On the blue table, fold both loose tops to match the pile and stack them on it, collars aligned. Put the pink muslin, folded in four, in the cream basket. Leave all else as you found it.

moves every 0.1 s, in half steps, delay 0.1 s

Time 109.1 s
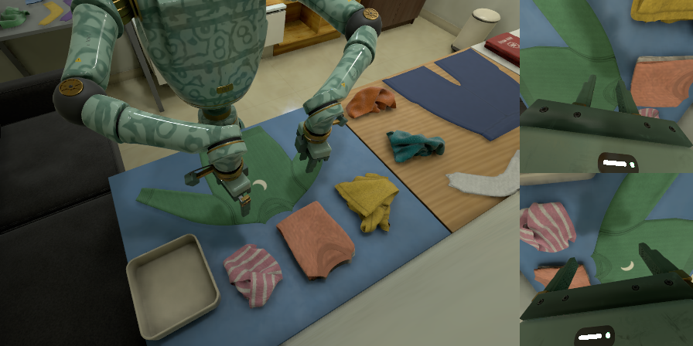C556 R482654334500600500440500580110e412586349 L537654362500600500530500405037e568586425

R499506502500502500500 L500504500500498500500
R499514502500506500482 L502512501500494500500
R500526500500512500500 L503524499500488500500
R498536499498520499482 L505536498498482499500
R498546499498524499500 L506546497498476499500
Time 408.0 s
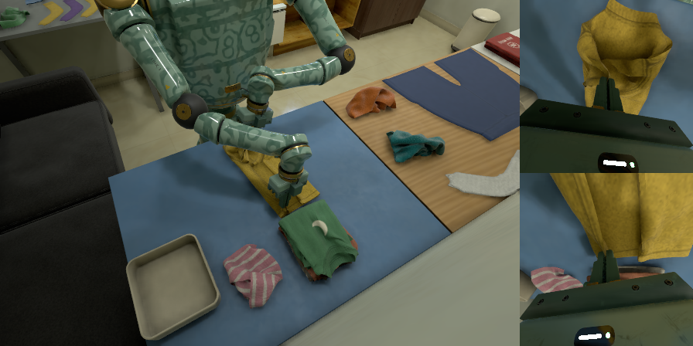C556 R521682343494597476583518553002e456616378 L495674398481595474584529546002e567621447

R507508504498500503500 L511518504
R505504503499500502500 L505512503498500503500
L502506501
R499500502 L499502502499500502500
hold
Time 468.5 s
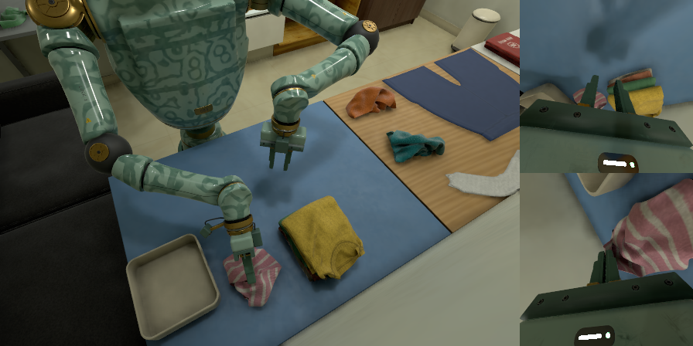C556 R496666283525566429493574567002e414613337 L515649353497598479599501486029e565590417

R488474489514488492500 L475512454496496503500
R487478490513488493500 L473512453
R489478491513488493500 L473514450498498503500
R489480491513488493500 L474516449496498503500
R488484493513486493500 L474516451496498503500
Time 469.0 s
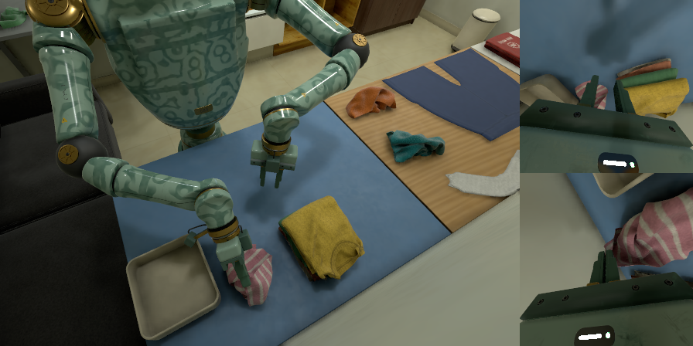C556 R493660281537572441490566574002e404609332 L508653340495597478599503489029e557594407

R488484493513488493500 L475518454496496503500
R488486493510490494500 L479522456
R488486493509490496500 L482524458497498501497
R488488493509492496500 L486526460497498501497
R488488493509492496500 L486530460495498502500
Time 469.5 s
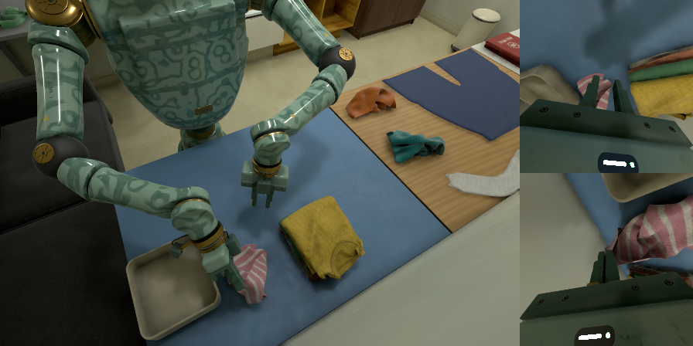C556 R490656279545575452485559579002e398605329 L503659328494597476600504491026e548598399

R487490495506492497500 L486532460
R489490496506492497500 L486534463497498501500
R489492496506494497500 L489534466497498501500
R490494497506494497500 L493530471497498501500
R494496499505496498500 L495522481497498501500
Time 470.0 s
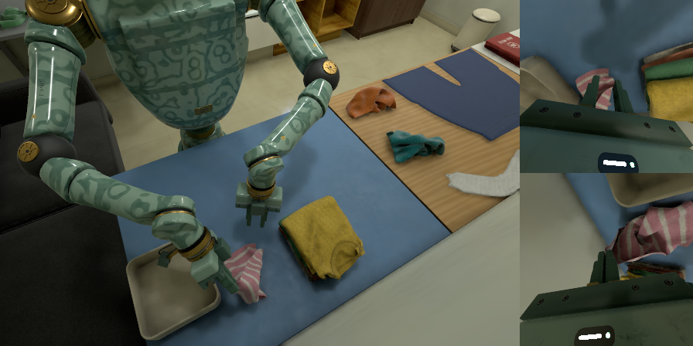C556 R487654277550576460482555582002e394603328 L500668318493596474600505492026e538603394

R496498500 L497512489
hold
R499500502500498500500 L500500500
hold
hold
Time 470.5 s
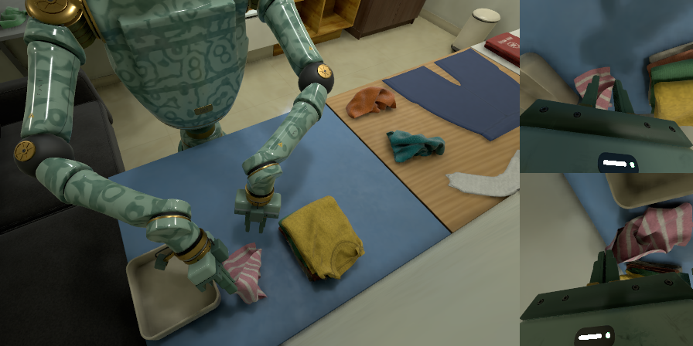C556 R487654277551577462481554582002e393603328 L499670317494596473600505493026e536604394

L499502497500498500500
L500504496500494500500
L498510492500486500500
L497518489502480501500
L495524488502478501500
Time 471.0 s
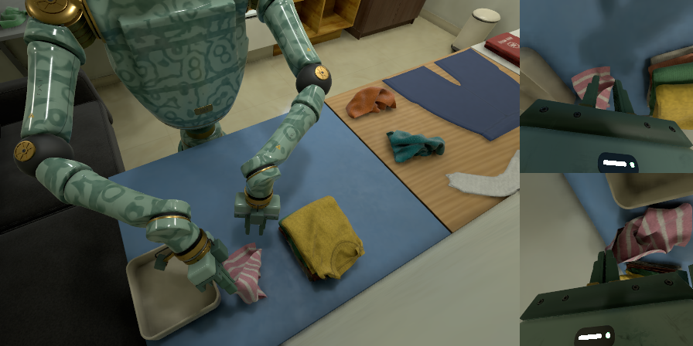C556 R487654277551577462481554582002e393603328 L499673315496596473600505502026e533605392

L497526489502476501500
L497530489503476499500
L497532489502478501500
L498530492
L498526495500496500500
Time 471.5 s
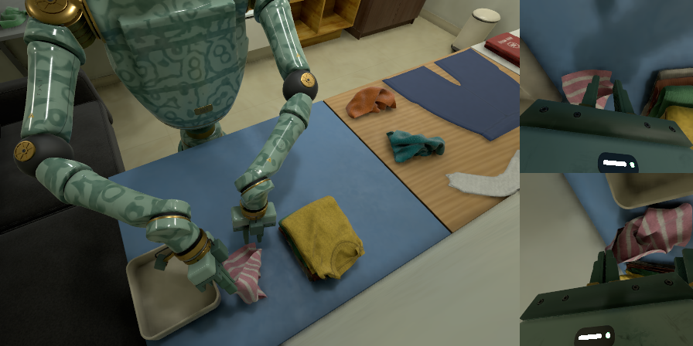C556 R487654277551577462481554582002e393603328 L499681312500597475598505521026e525608390

L497518496
L499512497
hold
hold
hold
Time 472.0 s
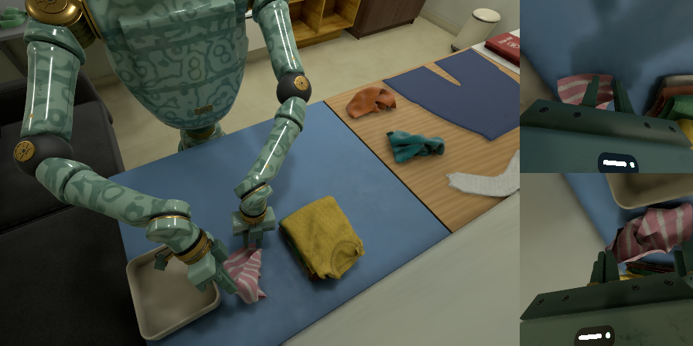C556 R487654277551577462481554582002e393603328 L498684312500597475598505521026e522609390

L499500502
L500502500
L500504500
L500504500
L498504499
L498504499
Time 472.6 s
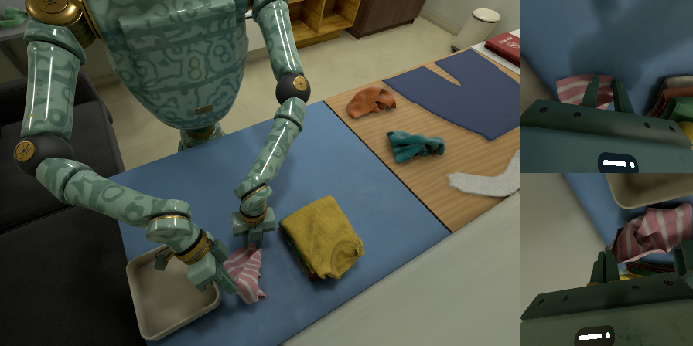C556 R487654277551577462481554582002e393603328 L498685311500597475598505521026e521609390

L500504500
L500504500
L500504500500500500497
L498504499
L498502499500500500493
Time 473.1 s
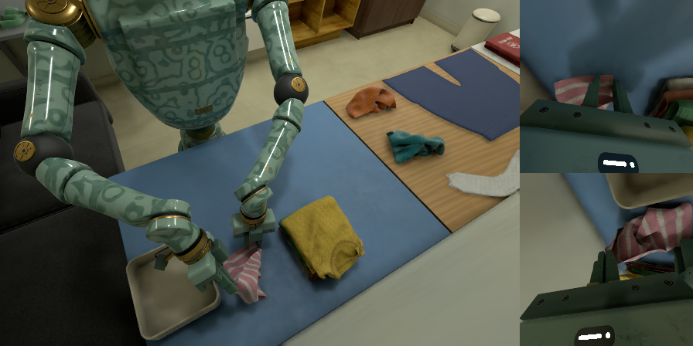C556 R487654277551577462481554582002e393603328 L498686311500597475598505521023e520610389

hold
L498504499
hold
L498504499497500501496
hold
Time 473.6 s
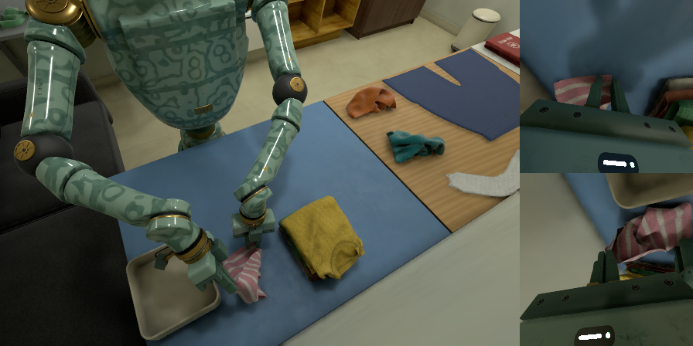C556 R487654277551577462481554582002e393603328 L498686311501597475598505521013e520610389

hold
L498502499
L498502499500500500496
L498504499
hold
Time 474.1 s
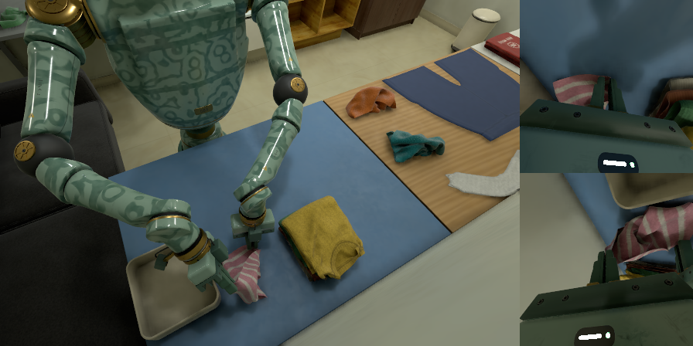C556 R487654277551577462481554582002e393603328 L498686311501597475598505521009e520610389

hold
L502504501500500500495
hold
hold
hold
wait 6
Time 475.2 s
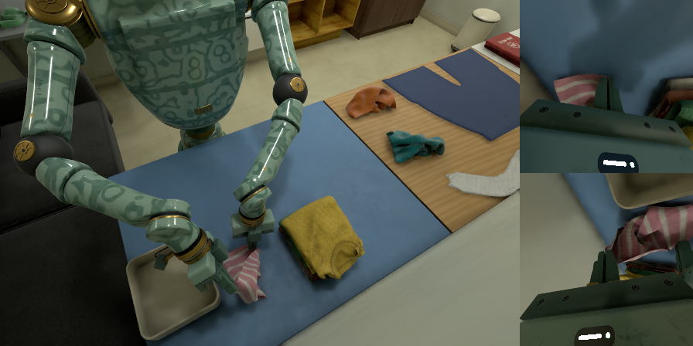C556 R487654277551577462481554582002e393603328 L498686311500597474598505521002e520610389

hold
hold
hold
L502506501
hold
hold
L502504501
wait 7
L502506501
hold
L502504501
hold
hold
hold
hold
hold
hold
L502506501
hold
L502504501
hold
hold
hold
hold
hold
hold
L502506501
hold
hold
L502504501
hold
hold
hold
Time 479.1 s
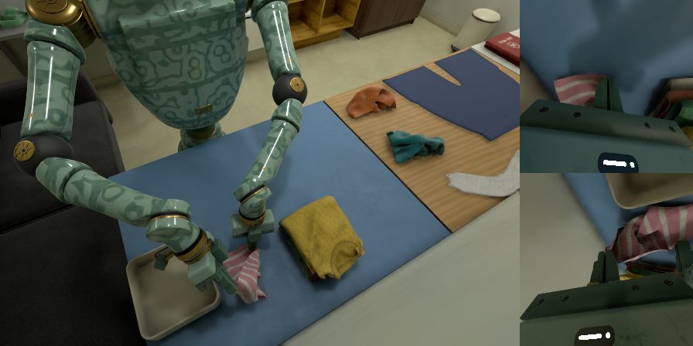C556 R487654277551577462481554582002e393603328 L498686311500597474598505521002e520610389

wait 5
R499494502 L501498503500504500500
R496486503 L503490504501508498500
R494474503502500501500 L500470504500514496500
R490464506 L497454505500520496500
R489454512502498501500 L497442510499524493500
R486452513 L498436512499528493500
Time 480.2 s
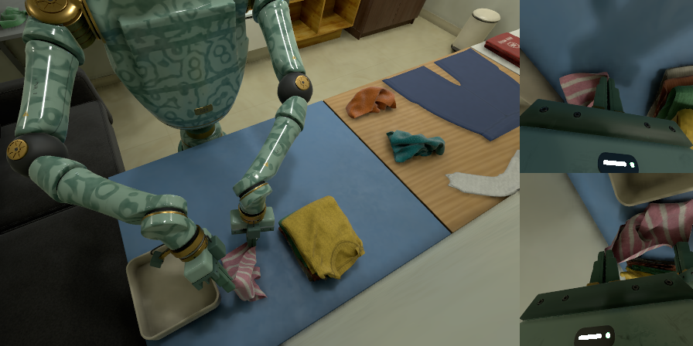C556 R485648278551577462480553582002e390600327 L498680312500597475600502509002e526607390

R485450515503500502500e478470490 L498432515499530493500
R483454518503500502500 L498434515499530493500
R483456523503498504500 L497434517499530493500
R480458523503498506500 L497434521499530493500
R481456526505498507500 L499434527499530493500
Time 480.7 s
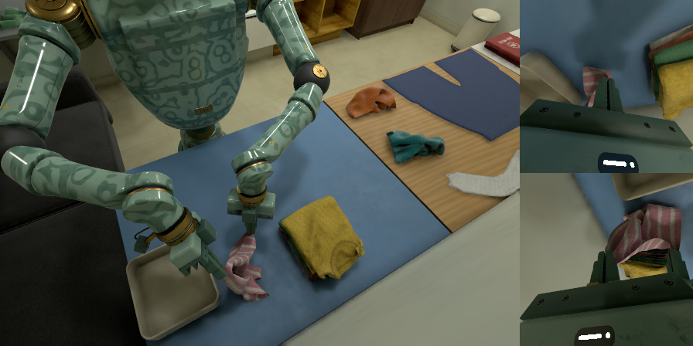C556 R481636282549579464478551583002e384593325 L497662315500596473598496482002e535600391

R480458532505498507500 L501434530499530493500
R480460537504496505500 L503434536498530492500
R477462538504496505500 L504434539498530492500
R478462540505498507500 L504436543499530493500
R478466543505498507500 L505438544499530493500
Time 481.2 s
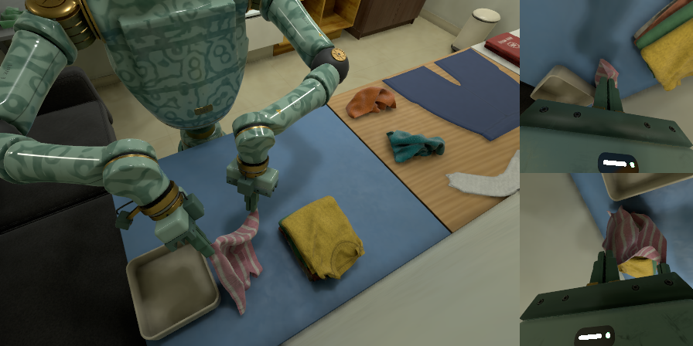C556 R475625291546583469474546585002e379586324 L498644324499596471589488456002e546591395

R477470546505498507500 L507442545499530493500
R474474547503498506500 L507448545499528493500
R475478550503498506500 L507452545498524492500
R477480554504498509500 L508454548496522491500
R479480559504498509500 L510456549496520491500
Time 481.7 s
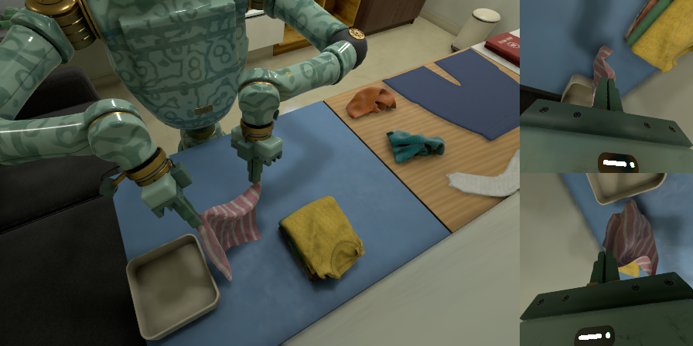C556 R468618303541587472470542586002e374580324 L499630336498595469574481436002e554583400

R480480565502498508500 L511456550498518492500
R482484570502500508500 L512458552498518492500
R482486574504500509500 L511460554496518491500
R483486580505498507500 L515464556496518491500
R484488583503498506500 L514466558496518491500
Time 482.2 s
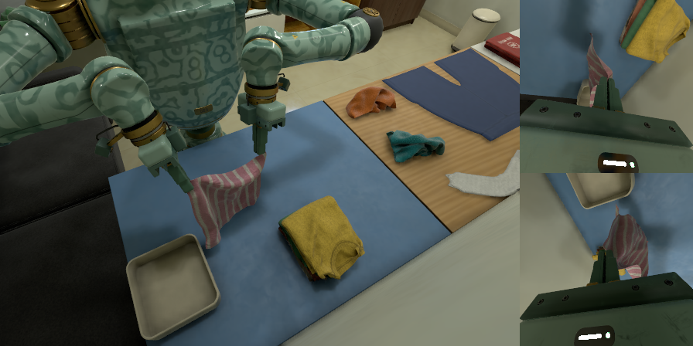C556 R463613321534590474466538586002e373573323 L502619349501594465560472425002e562575408

R486492579502498508500 L514472553497518494500
R489496569502498508500 L513478546497514494500
R492498551 L510484535498510495500
R494498531503500504500 L504490521499506497500
R496498516 L501494510
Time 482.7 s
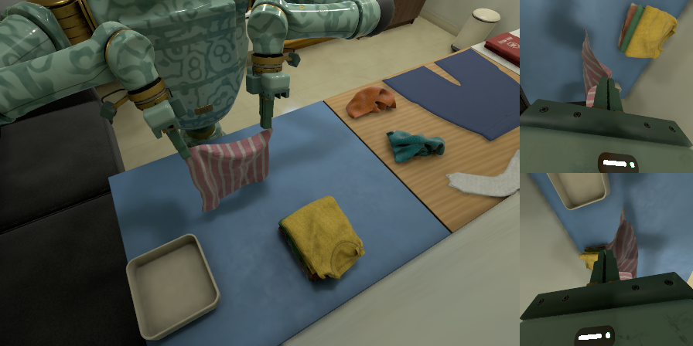C556 R460612338530592476463535586002e377567323 L505612361501593462548466419002e567571416

hold
L500500500
hold
hold
hold
